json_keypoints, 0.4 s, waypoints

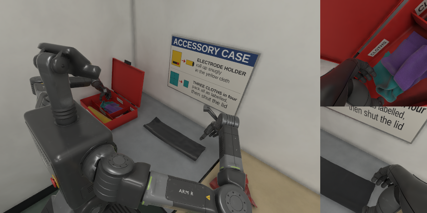R 543 -260 984, -17 39 -91, 98 11 -14, 59, tips 15 10 124, 21 84 126, 4 84 125, -13 84 122, -28 87 110. L 438 570 884, -16 26 -95, -99 -10 14, 48, tips 15 -15 124, 21 -78 125, 4 -78 125, -13 -79 122, -28 -82 110. Base. Camera -92 -469 1559, 64 54 -55, 67 -74 5
{"right": {"points": [563.3, -307.0, 1092.5, 504.4, -264.5, 989.1, 581.9, -256.2, 978.4], "thumb": [14.6, 10.0, 124.4], "index": [21.3, 83.8, 125.5], "middle": [3.6, 83.7, 125.2], "ring": [-12.9, 84.2, 122.0], "little": [-27.7, 86.7, 109.6]}, "left": {"points": [457.1, 538.9, 998.5, 404.3, 566.8, 889.0, 471.5, 573.2, 879.4], "thumb": [15.1, -15.3, 124.1], "index": [21.5, -78.5, 125.2], "middle": [3.9, -78.5, 124.9], "ring": [-12.7, -79.3, 121.8], "little": [-27.7, -81.5, 109.5]}, "base": [0.0, 0.0, 0.000]}

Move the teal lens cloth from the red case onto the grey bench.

{"right": {"points": [563.3, -307.1, 1092.4, 504.1, -264.5, 989.2, 582.0, -256.1, 978.4], "thumb": [14.7, 9.7, 124.4], "index": [21.3, 83.9, 125.5], "middle": [3.7, 83.9, 125.3], "ring": [-12.8, 84.1, 122.0], "little": [-27.6, 86.2, 109.6]}, "left": {"points": [453.0, 548.9, 962.7, 400.1, 576.8, 853.2, 467.4, 583.3, 843.6], "thumb": [15.2, -15.0, 124.2], "index": [21.3, -78.7, 125.2], "middle": [3.8, -78.4, 124.9], "ring": [-12.7, -79.1, 121.8]}}
